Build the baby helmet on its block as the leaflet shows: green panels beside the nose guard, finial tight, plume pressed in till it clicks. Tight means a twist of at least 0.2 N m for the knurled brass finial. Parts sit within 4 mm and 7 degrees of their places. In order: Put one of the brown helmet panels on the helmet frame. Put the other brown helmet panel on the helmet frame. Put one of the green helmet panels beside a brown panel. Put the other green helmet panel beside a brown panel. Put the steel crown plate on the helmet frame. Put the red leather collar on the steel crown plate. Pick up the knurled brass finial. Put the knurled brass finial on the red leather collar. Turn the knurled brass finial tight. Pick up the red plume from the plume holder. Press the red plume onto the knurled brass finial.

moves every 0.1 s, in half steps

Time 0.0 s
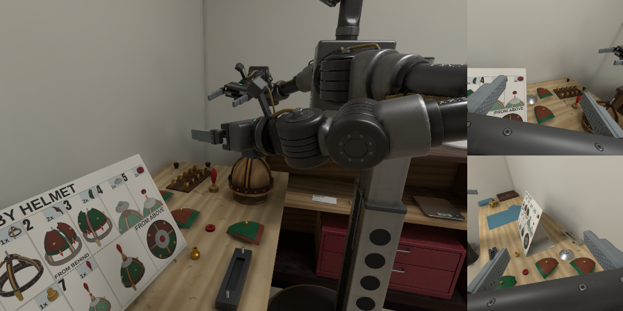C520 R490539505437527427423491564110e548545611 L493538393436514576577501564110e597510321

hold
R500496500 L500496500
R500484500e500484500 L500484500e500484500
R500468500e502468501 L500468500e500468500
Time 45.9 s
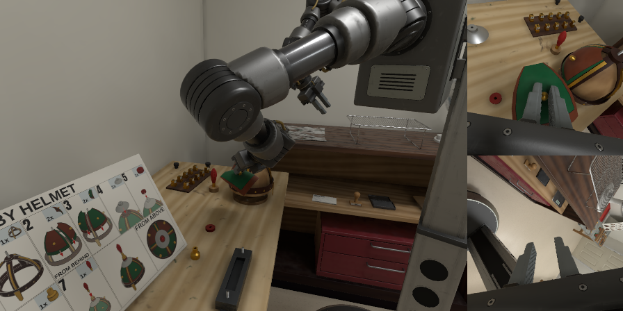C520 R596550531569571508556439556029e583454551 L506585456463565567583492555012e496518360

L502448540528522517500
L505452537527520521500
L512460531527518523500
L514466529526516525500e510530507
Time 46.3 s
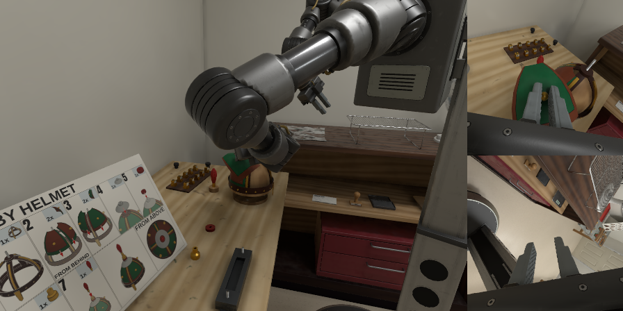C520 R596550531569571508556439556029e583454551 L507576464465545582591496541012e498521358

L515472526526514525500
L518478522525512527500
L519484518525510528500
L521490515524508530500
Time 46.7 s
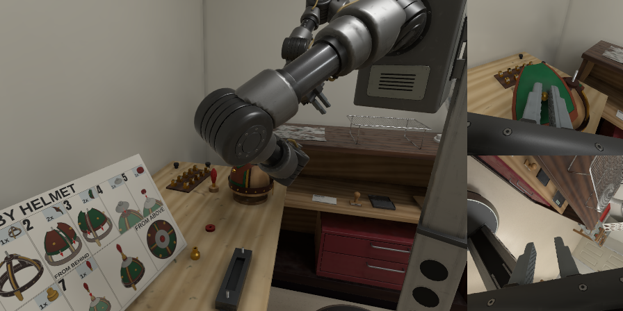C520 R596550531569571508556439556029e583454551 L511572468466524591594508533012e502528360

L521494513522508530500
L524500509522506530500
L525504508522506532500
L528512504520504531500e524546524
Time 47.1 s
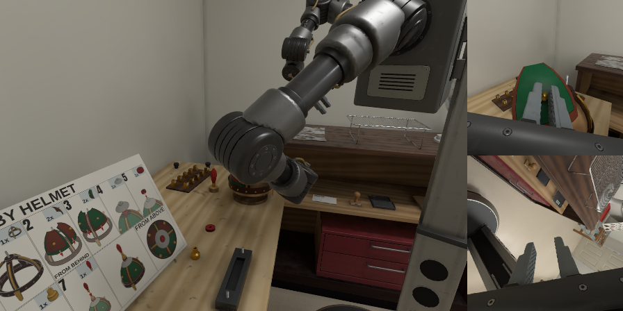C520 R596550531569571508556439556029e583454551 L515572470467504594593521531012e507538363

L527516502518504529500
L528520498518504524500
L526520497514504521500e533540508
L525522495513502521500e539538502
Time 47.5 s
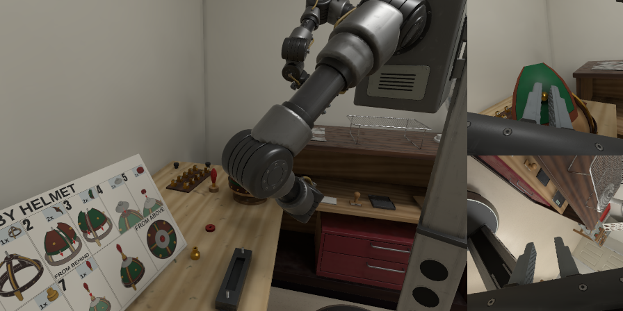C520 R596550531569571508556439556029e583454551 L521576470471486595588536532012e512546367

L521524494510502516500e541536496
L519528493507500511500e540530493
L516528495e531524495
L511518497
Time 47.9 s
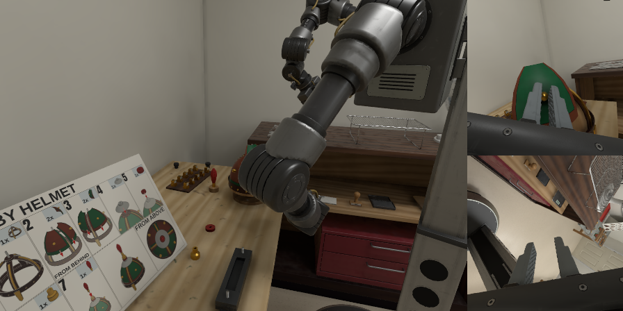C520 R596550531569571508556439556029e583454551 L525582468472480594585540534012e520553366

hold
hold
L506506514
L514514529499500502500
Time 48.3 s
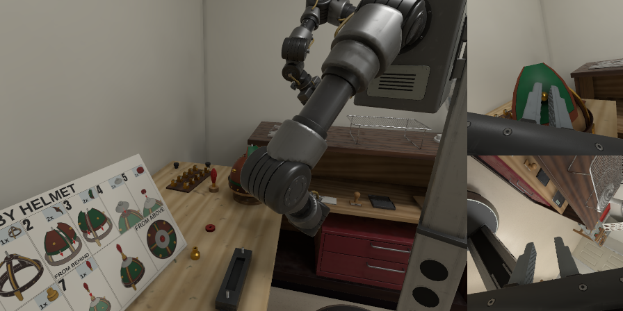C520 R596550531569571508556439556029e583454551 L526583470472480594585540534012e521554367

L519520541
L520526546
L518530545
L516532538498498499500
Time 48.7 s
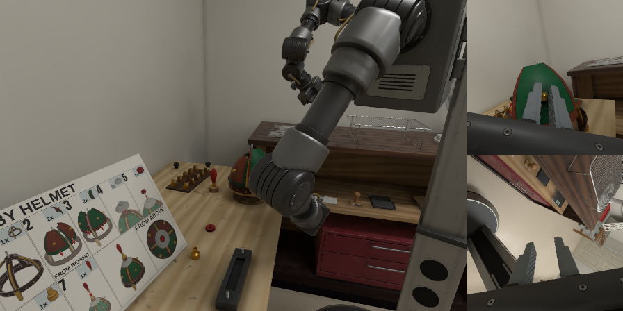C520 R596550531569572508556439556029e583454551 L529588479472480594585541534012e525560374

L510530528
L504528520
L502524513
L500520506
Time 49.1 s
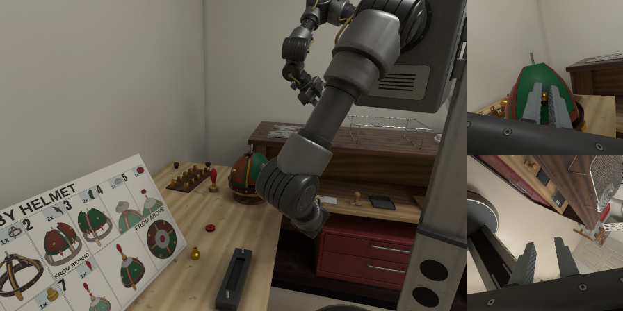C520 R596550531569571508556439556029e583454551 L530594483472480594585541534012e530564379

L501516504
L499514502
L500514500
L500514500
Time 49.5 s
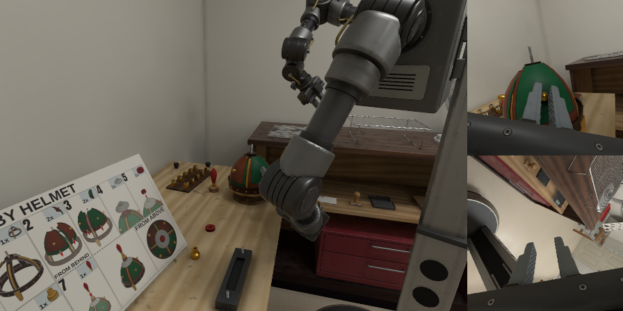C520 R596550531569571508556439556029e583454551 L530597483472480594585541534012e532565380

L500514500
L500512500
hold
L501502498
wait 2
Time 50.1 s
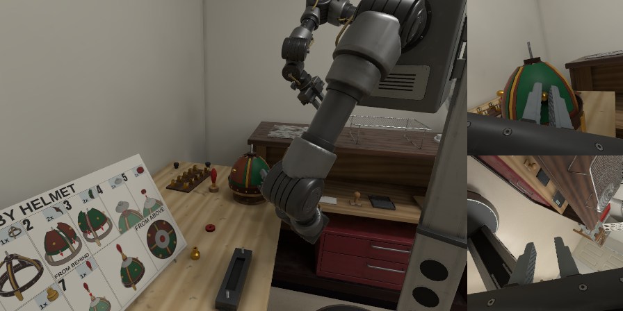C520 R596550531569571508556439556029e583454551 L530599483472480594585541534012e533566381

L500500500500500500517
hold
hold
hold
hold
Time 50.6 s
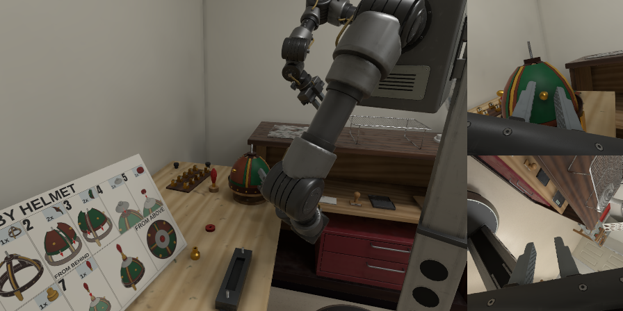C520 R596550531569571508556439556029e583454551 L530599483472480594585541534029e533566381

hold
L502500492
L506502481
L509504469
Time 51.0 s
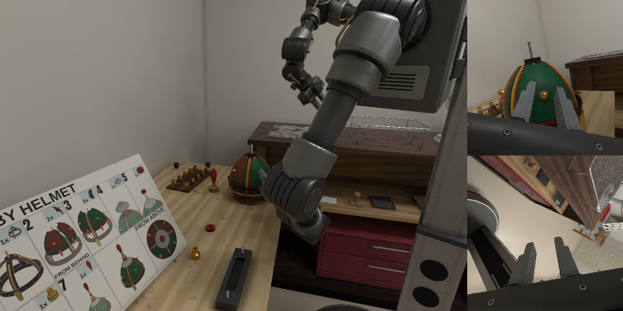C520 R596550531569571508556439556029e583454551 L530599482472480594585541534029e533566380

L512502462
L510500467
L505500483
hold
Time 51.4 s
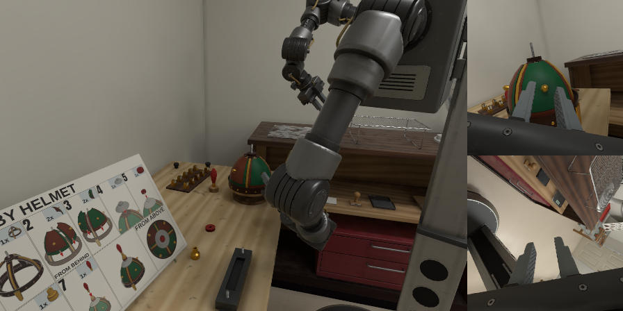C520 R596550531569571508556439556029e583454551 L532599475472480594585541534029e534565376

hold
R494502498496496505511 L501492484497498497500
R487506494495492511500 L500482465494494492500
R480510492491490516500 L492474450490490486500e485470439
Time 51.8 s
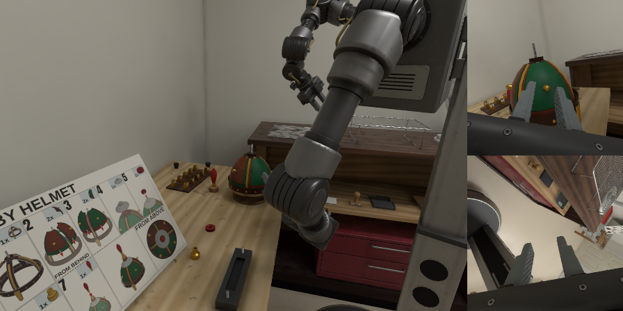C520 R595550531568573509556441558036e583453551 L532598474471482594585540534029e533564372

R475514492487486521500 L481472446485488481500
R468520496484484524500 L463474443482486478500
R461526498483482528500 L447476442479484473500
R455532503483482528500 L431480445479484473500
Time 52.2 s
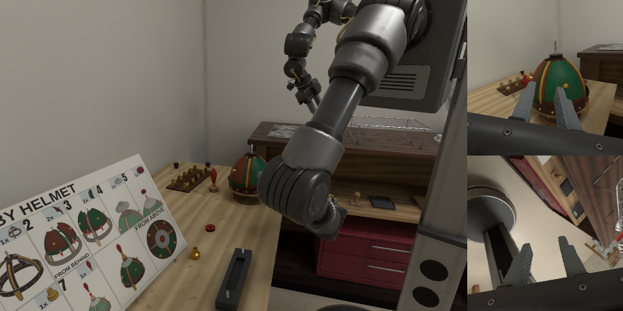C520 R588554530553585507558458570040e586453555 L525592461459501591587530539029e527554359

R451534504482482530500 L422482447479484473500
R449538503482482530500 L416486452479484473500
R446540505482482532500 L413488455480482471500
R441544507484484533500 L412490461479482473500
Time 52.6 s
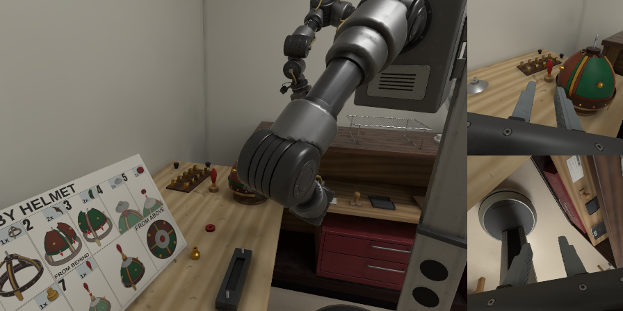C520 R578562530533594501554480582040e590456561 L509589450451523584587519546029e518539349

R438548510486484533500 L411492462477484472500e449414476
R433554513490486534500 L411494464477484472500
R428560516493486538500 L410496466477484472500
R423564518495488538500e519566535 L419498471479484473500
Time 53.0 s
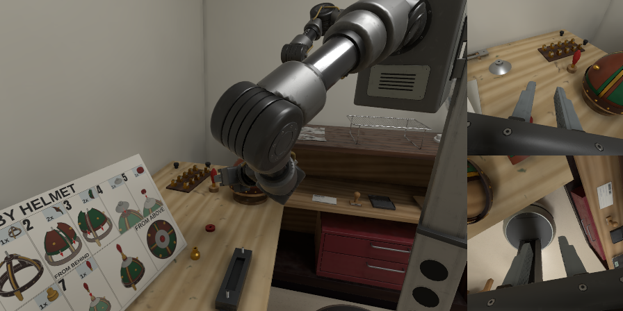C520 R564573533510599496548499588040e593464567 L490588443449545573584509553029e509522344

R423566520498490539500e516578530 L428498476480484475500
R423570525503492539500e518590529 L441500480482486478500
R425574527509494538500e513590521 L451500483484488478500
R426574530514496538500 L465502485485490481500
